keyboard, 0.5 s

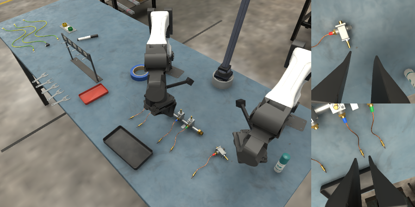R 9 693 587, 2 98 -20, 61 -17 -77, 18. L 247 704 457, -6 98 21, 100 6 2, 36. Camera 814, -5 73 68, 100 7 0

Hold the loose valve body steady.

R> d92 f28 s69 k5 e5 l5 L> a17 f31 s10 i5 q16 l2
